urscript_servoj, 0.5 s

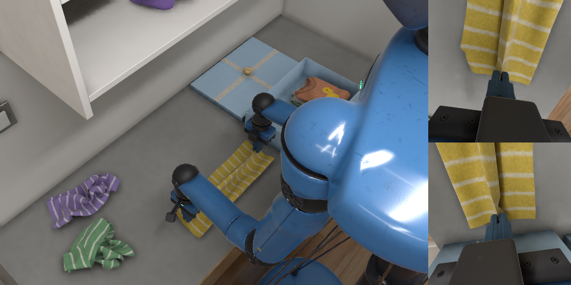R joints -1 3 81 0 -83 -89, 444 -212 42, 0 0 -100, 100 0 0, 3. L joints -10 4 79 0 -83 -80, 446 149 43, 0 0 -100, -100 0 0, 3. Torso joints 836. Base. Camera -55 649 1333, 39 -48 -79, -77 -64 1
servoj([-0.0113, 0.0449, 1.4096, -0.0004, -1.4561, -1.5587]) # right
rq_move(248) # right
servoj([-0.1770, 0.0669, 1.3865, 0.0048, -1.4543, -1.3965]) # left
rq_move(247) # left
set_torso([0.836])
set_base([0.000, 0.000, 0.0000])

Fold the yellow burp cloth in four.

servoj([-0.0109, 0.0846, 1.3069, -0.0011, -1.3908, -1.5588]) # right
rq_move(244) # right
servoj([-0.1714, 0.1084, 1.2782, 0.0036, -1.3850, -1.4024]) # left
rq_move(241) # left
set_base([0.000, 0.000, 0.0002])
